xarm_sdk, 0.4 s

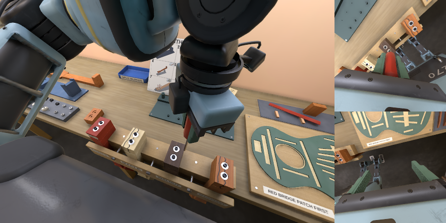R 291 -365 302, 0 0 -100, 0 -100 0, 110. L 336 30 234, 0 2 -100, -84 -55 -1, 26. Base. Head 20 48. Camera 189 27 446, 63 23 -74, 34 -94 0
right.set_servo_cartesian([291.2, -365.1, 302.4, 179.9, -0.1, 0.0])
right.set_gripper_position(850)
left.set_servo_cartesian([335.9, 30.0, 233.7, -179.4, 0.9, -56.7])
left.set_gripper_position(203)
base.move(0.0, 0.0, 0.0)
head.move(20.0, 48.1)

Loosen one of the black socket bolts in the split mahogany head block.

right.set_servo_cartesian([291.1, -365.2, 302.3, 180.0, -0.1, 0.0])
left.set_servo_cartesian([345.0, -55.7, 233.9, -179.7, 0.4, -73.5])
left.set_gripper_position(0)
base.move(-0.2, 0.1, 0.0)
